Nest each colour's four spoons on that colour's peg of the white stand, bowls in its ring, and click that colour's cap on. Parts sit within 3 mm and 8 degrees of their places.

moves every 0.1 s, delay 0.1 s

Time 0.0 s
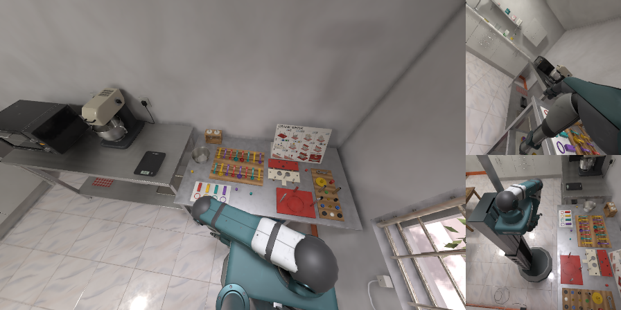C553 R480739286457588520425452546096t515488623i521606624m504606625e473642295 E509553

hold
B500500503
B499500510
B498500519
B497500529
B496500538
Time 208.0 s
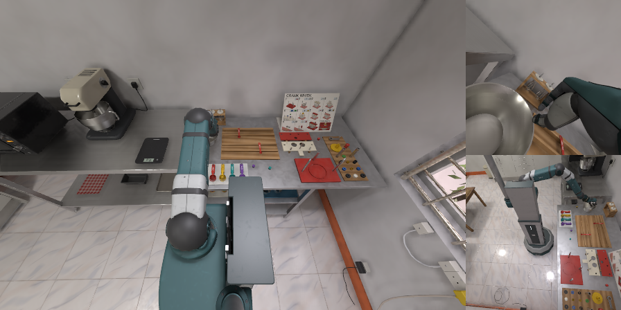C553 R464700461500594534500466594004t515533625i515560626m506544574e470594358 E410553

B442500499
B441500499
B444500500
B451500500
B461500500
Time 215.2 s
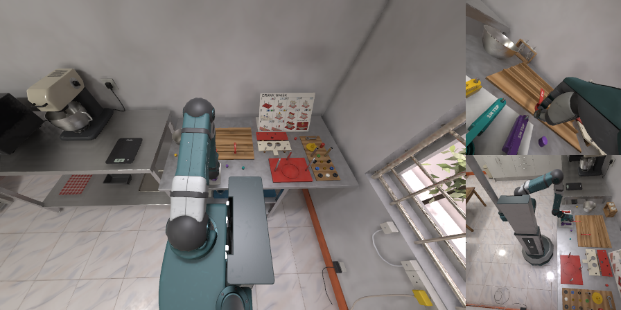C553 R469710390501595532506468595000t517543624i517553625m506544571e470582354 E410553

R504500448499501499500
R504500451
R502500469499501500500
R501501490
hold
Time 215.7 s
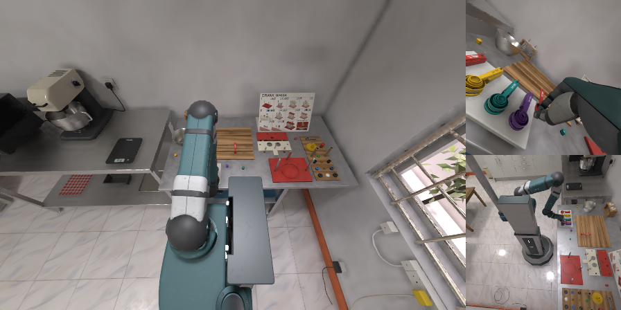C553 R470710371502595531507469595000t517543624i517553625m506544571e472585355 E410553

hold
hold
hold
B503500500
B514500500
B528500500
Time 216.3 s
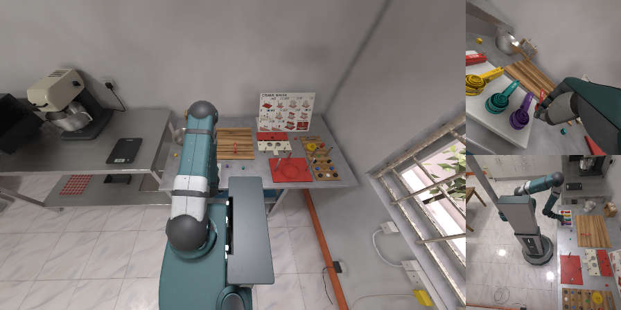C553 R469710371502595531507469595000t517543624i517553625m506544571e471585355 E410553

B541500500
B551500500
B558500501
B559500501
B557500501
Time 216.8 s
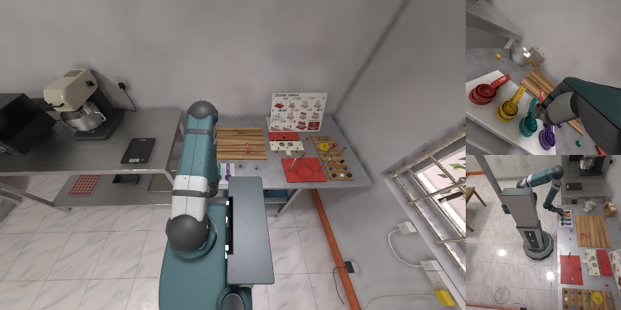C553 R470710371503595531507469595000t517543624i517553625m506544571e473585355 E410553

B551500500
B540500500
B527500500
B513500500
hold
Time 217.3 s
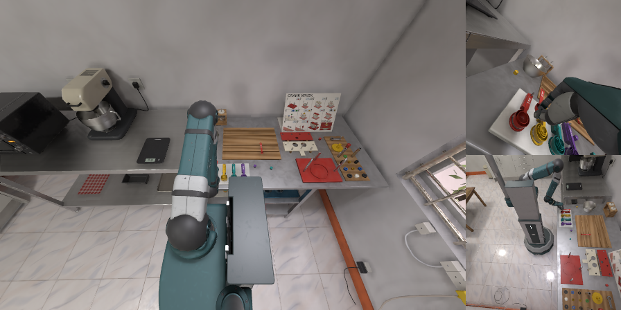C553 R471710371503595531507469595000t517543624i517553625m506544571e473585355 E410553

hold
hold
hold
hold
hold
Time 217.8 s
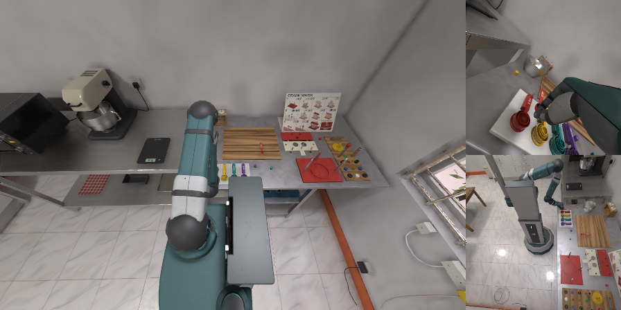C553 R470710371503595531507469595000t517543624i517553625m506544571e473585355 E410553

R496507500498497498500
R492514499497494496500
R494512500498496497500
R498508500
R500508499
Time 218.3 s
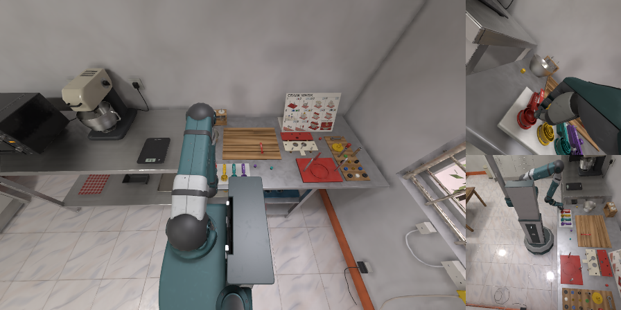C553 R468715371504596528501472596000t517543624i517553625m506544571e470589357 E410553

R500509500
R500509500
R500508500
R500504500
hold
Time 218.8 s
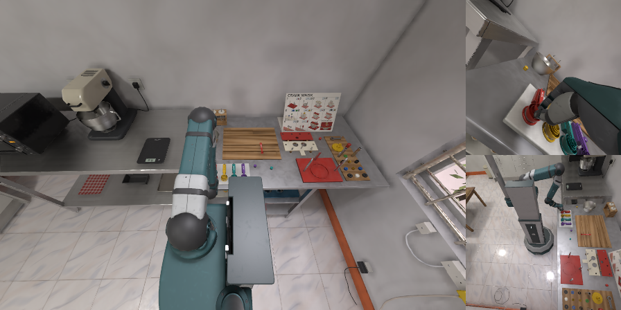C553 R468719371504596528501472596000t517543624i517553625m506544571e471593358 E410553

hold
R500500500t501506498i501494498
Rt499500500i500499500
Rt500497500i500503500
Rt500495500i499504500
Rt500493500i499506500m500500501
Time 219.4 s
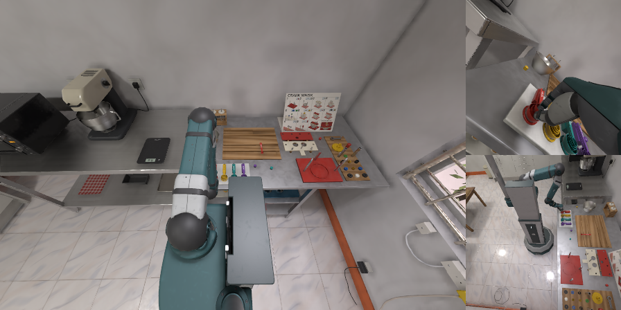C553 R468719371504596528501472596000t516540624i517556626m506544571e471593358 E410553

Rt500493500m500500502
Rt499495500i499503500
Rm500500502
hold
hold
R500493500
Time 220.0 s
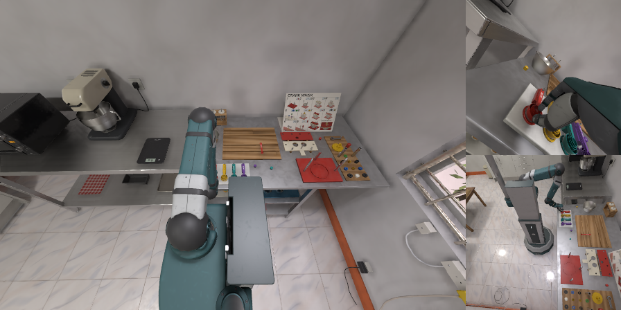C553 R468719371504596528501472596004t516533624i516560626m507544574e471593358 E410553

R500486502
R499480513501500500500
R497478526502499500500
R496487538503499501500
R496498545504500501500
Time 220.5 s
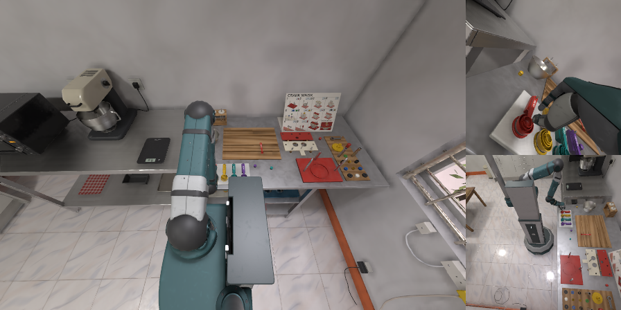C553 R467711379504595530500470595004t515533624i516560626m507544574e469583354 E410553

R496502549504500501500
R495503549504500501500
R495503549505500501500
R495503549505500501500
R495503549505500501500
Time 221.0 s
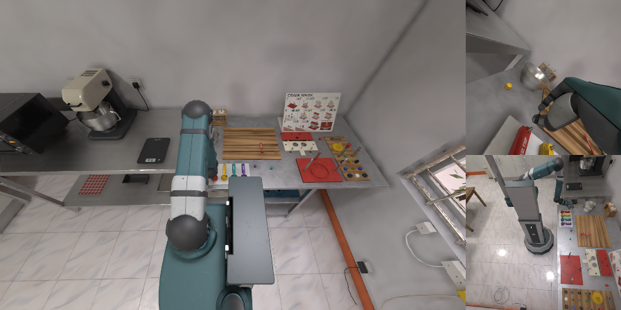C553 R465712406502593538500462593004t515533624i516560626m507544574e468587356 E410553

R496502545504500501500
R497501527
R499500509501500500500
R500500500501500500500
hold
